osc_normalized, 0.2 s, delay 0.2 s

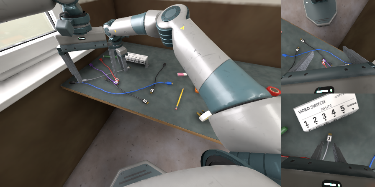R 776 -84 819, 5 -13 -99, -92 -38 0, 40. L 499 52 986, 0 0 -100, 0 100 0, 128. Camera 132 -21 1252, 64 -19 -75, -28 -96 0

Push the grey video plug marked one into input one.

[0.018, -0.043, -0.013, -0.045, -0.023, -0.036, 0.53, 0.000, 0.000, 0.000, 0.000, 0.000, 0.000, -1.00]
